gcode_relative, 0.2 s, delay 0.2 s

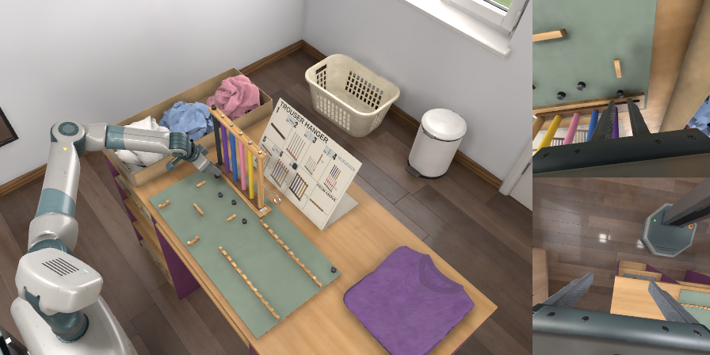R 332 -505 312, 0 0 -100, 0 100 0, 128. L 703 476 61, 49 -1 -87, 0 100 -1, 28. Base. Camera 143 -552 1442, 39 49 -78, 79 -62 0

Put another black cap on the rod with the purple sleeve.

T2 G91 G1 X0.3 Y-0.1 Z-15.1
